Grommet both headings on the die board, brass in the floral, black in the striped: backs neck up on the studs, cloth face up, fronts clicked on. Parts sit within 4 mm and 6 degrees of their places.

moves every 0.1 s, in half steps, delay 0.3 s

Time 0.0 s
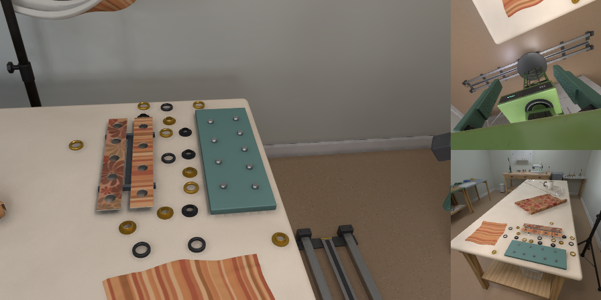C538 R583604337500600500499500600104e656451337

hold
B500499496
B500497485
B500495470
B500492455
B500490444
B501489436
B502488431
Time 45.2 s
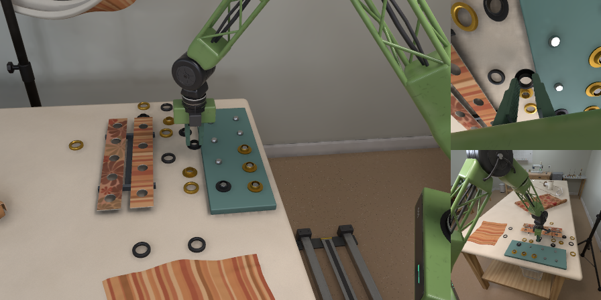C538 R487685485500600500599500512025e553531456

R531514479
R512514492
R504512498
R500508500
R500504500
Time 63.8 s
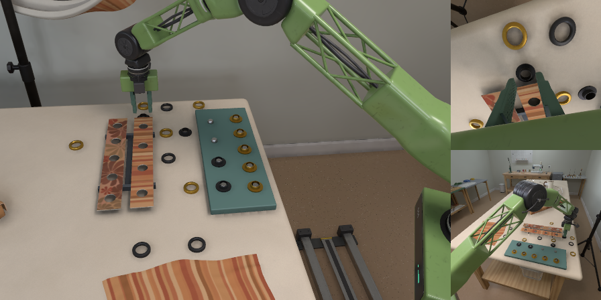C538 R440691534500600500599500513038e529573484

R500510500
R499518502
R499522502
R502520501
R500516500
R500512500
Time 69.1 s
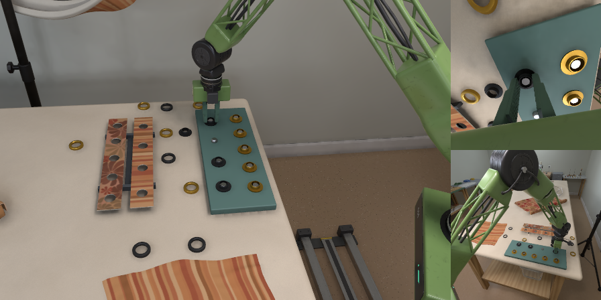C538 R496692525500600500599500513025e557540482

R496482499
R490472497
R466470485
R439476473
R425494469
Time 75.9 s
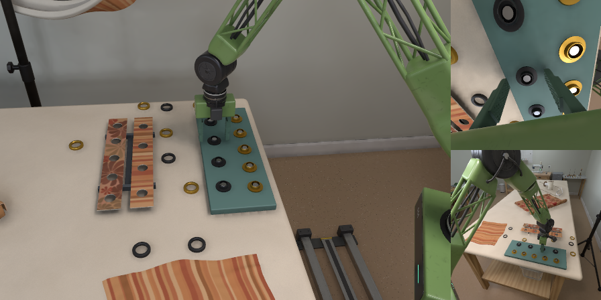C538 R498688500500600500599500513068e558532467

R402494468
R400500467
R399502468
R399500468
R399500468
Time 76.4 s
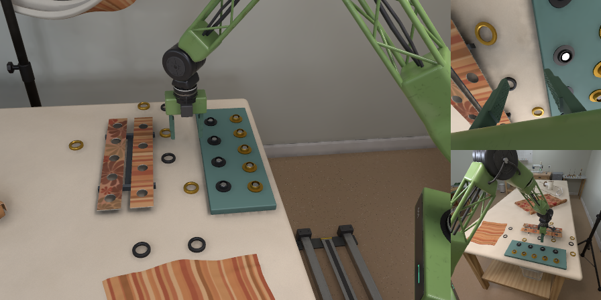C538 R476683492500600500599500513068e550535461

R399502468
R399500468
R402502471
R409504472
R430504478
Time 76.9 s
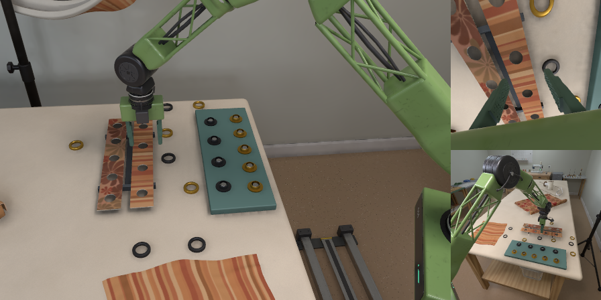C538 R448683484500600500599500513068e535547455

R453506485
R477508494
R493510499
R500506500
R502504501
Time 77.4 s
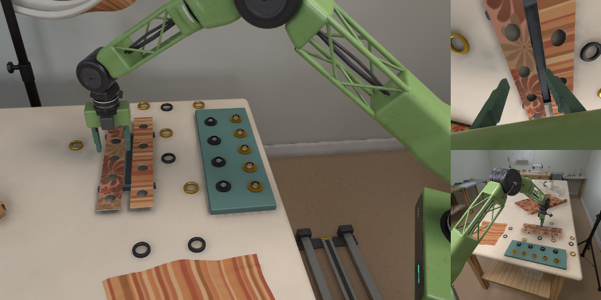C538 R429684477500600500599500514068e523560450

hold
hold
R500500500
hold
R500502500
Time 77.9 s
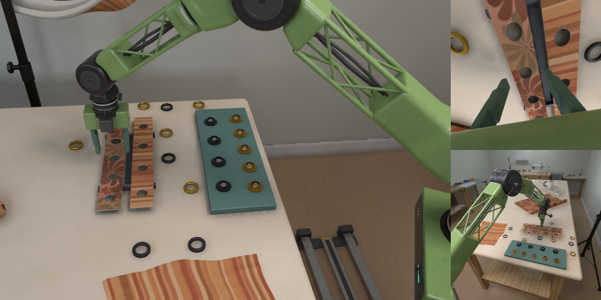C538 R428686478500600500599500513068e523561450

R500512500
R498522499
R498528499
R500526500
R500520500
R500514500
R500508500
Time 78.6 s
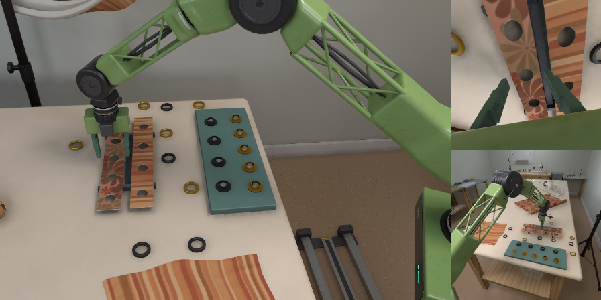C538 R428690477500600500599500513068e521563451

hold
hold
hold
R500500500500502500486
hold
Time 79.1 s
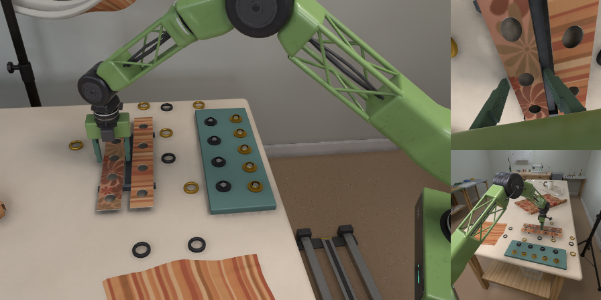C538 R428693478500600500599500513068e520565451

hold
hold
R502490501
R504474501500500500496
R524462502
R556460508
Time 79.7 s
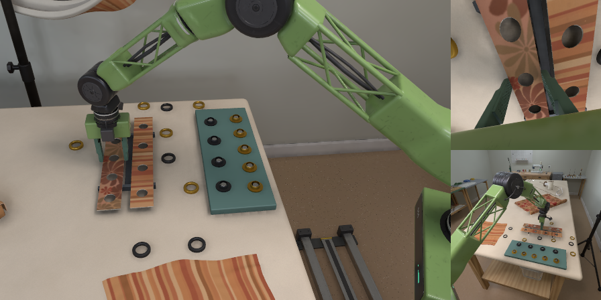C538 R428693478500600500599500513057e520565451

R584466512
R598482514
R602494512
R602498515
R602498515
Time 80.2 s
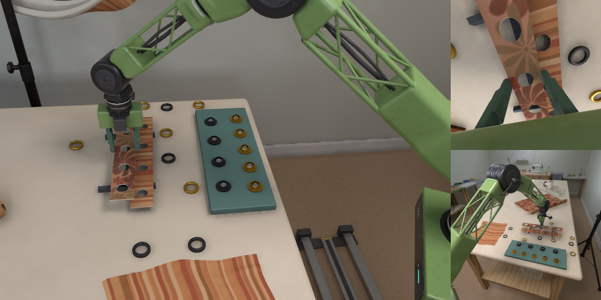C538 R439685479499600500599501513057e529553451

R602500512
R603500513
R602500515
R602500515
R602500515
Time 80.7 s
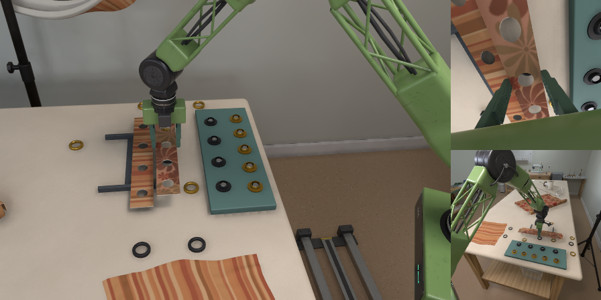C538 R468684483499600500599501513057e544538454

R602498515
R601500513
R601500513
R599504512
R582506511
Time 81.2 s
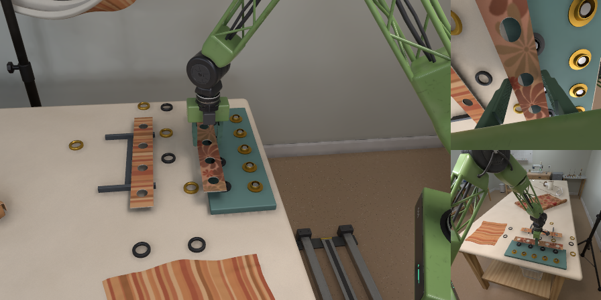C538 R496684487499600500599501513057e559528458

R556512508
R532514506
R512512502
R503508500
R498506499
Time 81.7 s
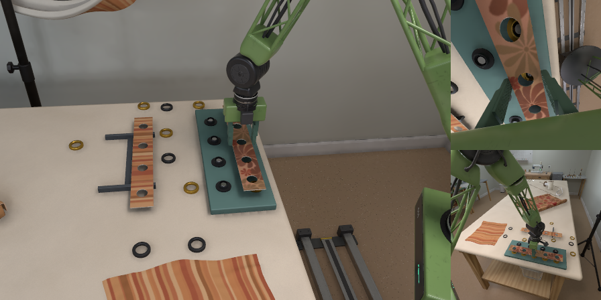C538 R520686490499600500599501513057e569522462

hold
hold
hold
R500506500500498500500
R500510500
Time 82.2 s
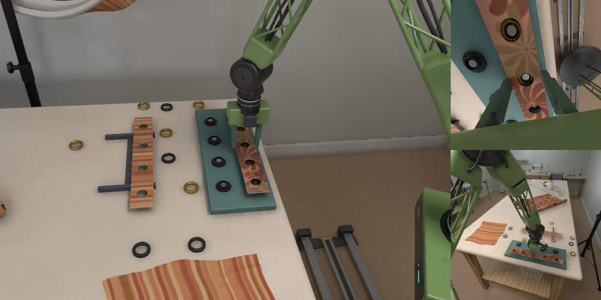C538 R521688490500600500599500513057e569522463

R499512502
R500514500
R500514500
R500512500
hold
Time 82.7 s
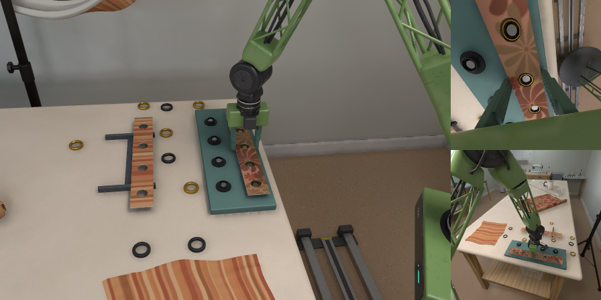C538 R521690490500600500599500513057e567524464

hold
R500502500500500500511
R500500500
R500496500
R502494501
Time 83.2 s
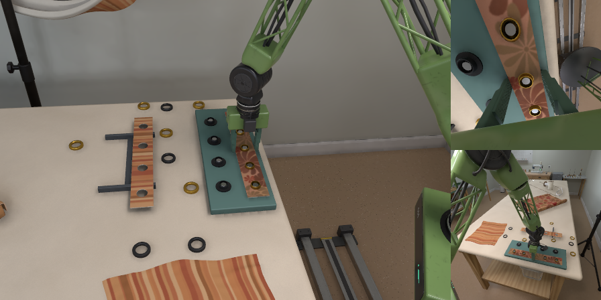C538 R521692490500600500599500513057e566525464

R494480501
R486466499
R457466493
R421474489
R399486487
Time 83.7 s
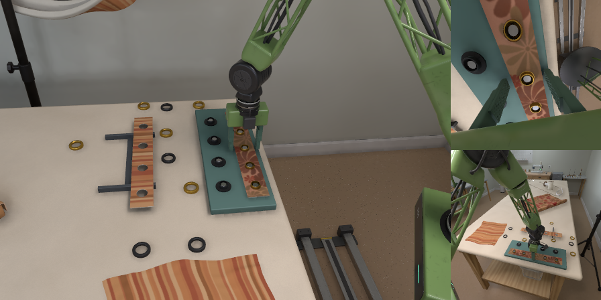C538 R520688490500600500599500513068e567524464

R398494485
R397500487
R395500486
R397500487
R397500487
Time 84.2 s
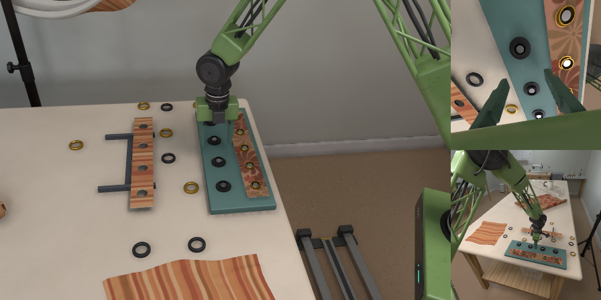C538 R497683487500600500599500513068e561526458

R397502487
R396502484
R398500485
R404502488
R427506491
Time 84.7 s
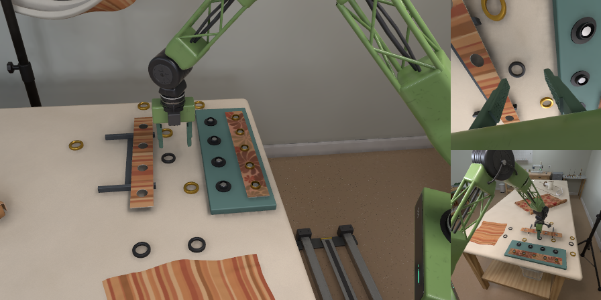C538 R468683483500600500599500513068e546537455

R451506493
R477506496
R493510499
R502508501
R502506501
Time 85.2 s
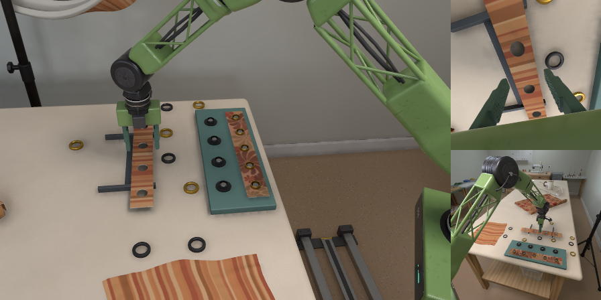C538 R448684480500600500599500514068e534548452

hold
hold
hold
R500510500
R497522500
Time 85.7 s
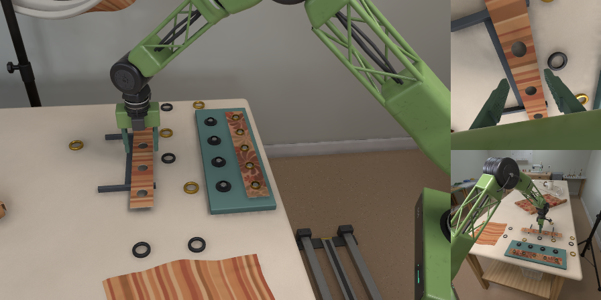C538 R448686480500600500599500513068e533549452

R497528500
R500526500
R500520500
R500514500
R500508500
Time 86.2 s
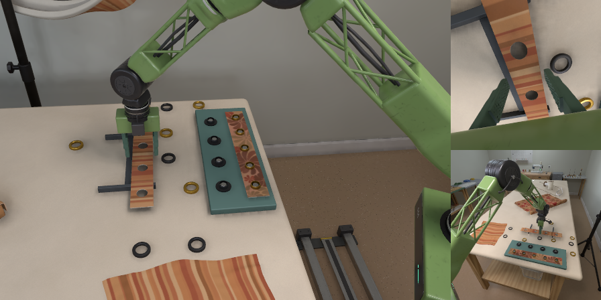C538 R448691480500600500599500513068e531551453

hold
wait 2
R500500500500502500486
hold
R500500500500500500500
hold
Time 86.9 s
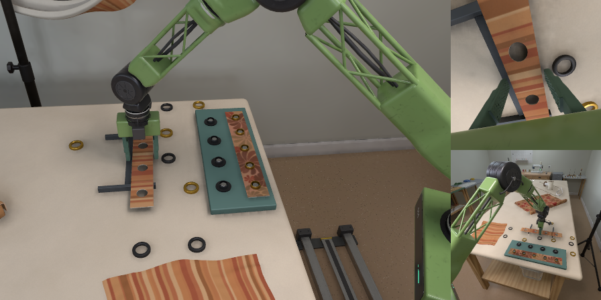C538 R448693480500600500599500513068e530553453

hold
hold
R503492500500500500496
R503476500
R519464503
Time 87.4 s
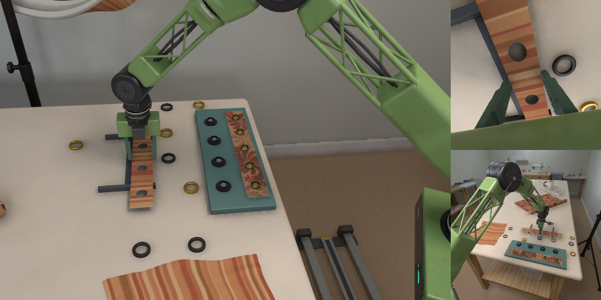C538 R448693480500600500599500513057e530553453

R546460507
R572464510
R588478510
R592494511
R595498514
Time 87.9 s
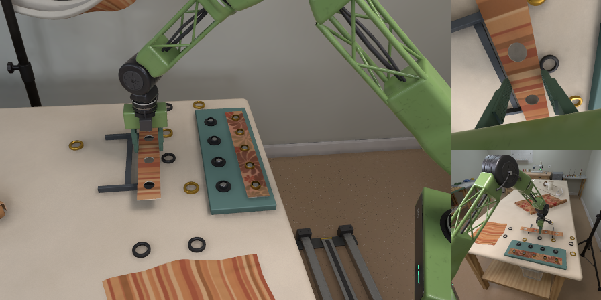C538 R455686481500600500599500513057e535547453

R595498514
R595500511
R592502511
R589504512
R574506512
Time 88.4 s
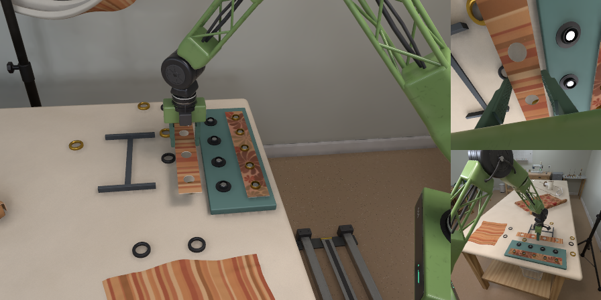C538 R481684485499600500599501513057e550534455

R549510507
R526512503
R512512502
R503510500
R500506500
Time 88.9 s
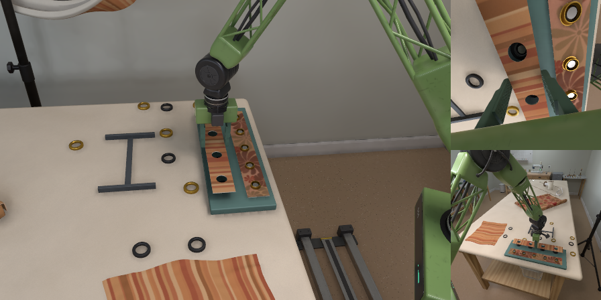C538 R500686487500600500599500513057e559527459

hold
hold
hold
R499506502
R499510502
R499514502
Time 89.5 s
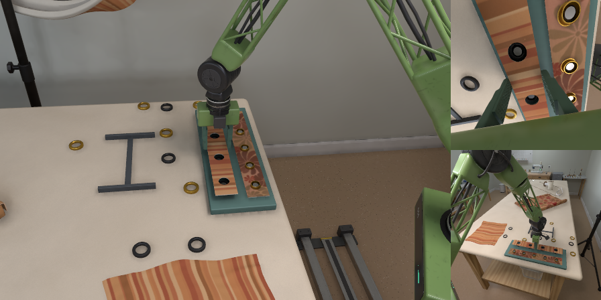C538 R501688487500600500599500513057e559528459

R500514500
R500514500
R500512500
hold
hold
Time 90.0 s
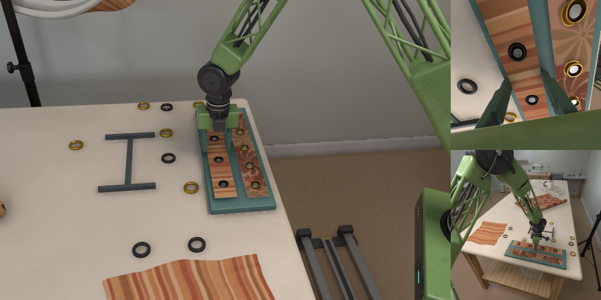C538 R501691488500600500599500513057e557530460

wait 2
R500500500500500500510
hold
R500496500
R498492499
R496480499
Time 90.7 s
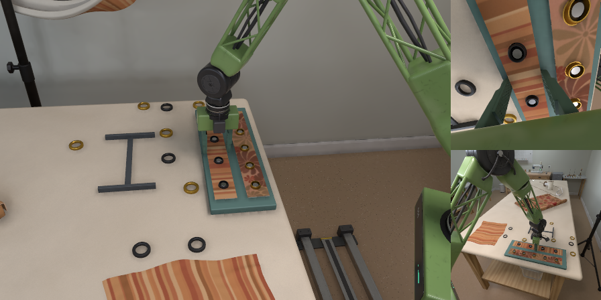C538 R501692488500600500599500513061e556531461

R488468498
R458466494
R425474490
R405486489
R402496489
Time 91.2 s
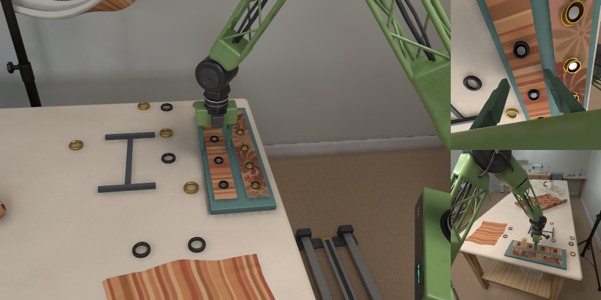C538 R498686487500600500599500513067e558528459

R404508488
R411516488
R438522493
R466526498
R486520499
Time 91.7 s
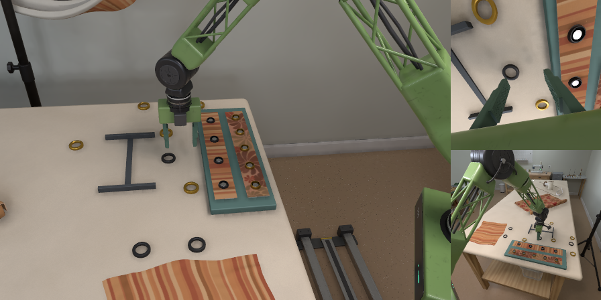C538 R473685484500600500599500513067e548536455

R496514499
R500508500
hold
hold
hold
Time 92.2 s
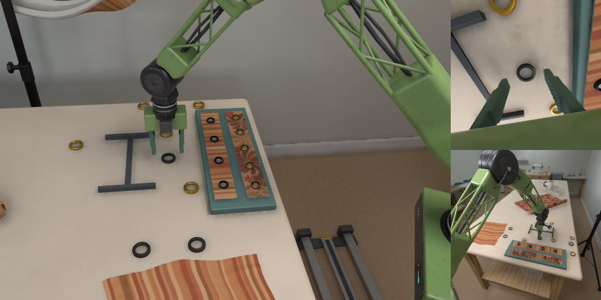C538 R466690483500600500599500513067e540543455

R501512498500500500485
R501522498
R500524500
R499522502
R500520500
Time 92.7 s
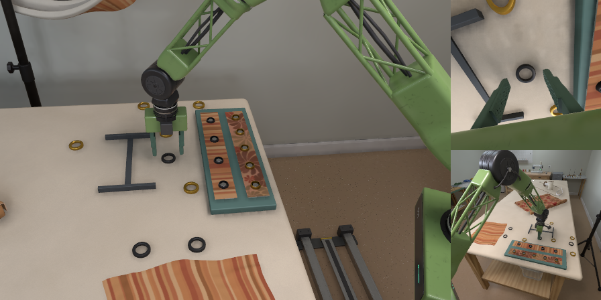C538 R466692483500600500599500513060e540543456

R500516500
hold
hold
R500500500
hold
